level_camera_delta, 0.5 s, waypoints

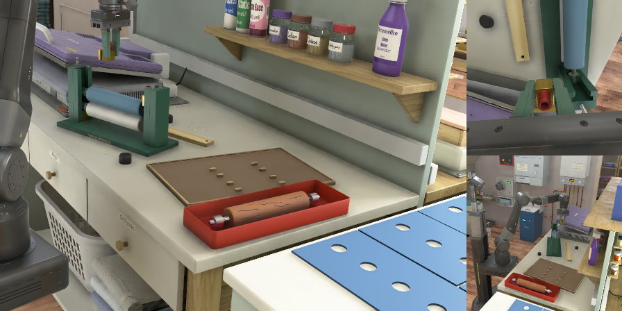R -324 353 1710, 0 100 0, -56 0 -83, 24. Camera 570, 3 35 94, 100 -7 0

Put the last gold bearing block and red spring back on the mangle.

R444511459500500500477
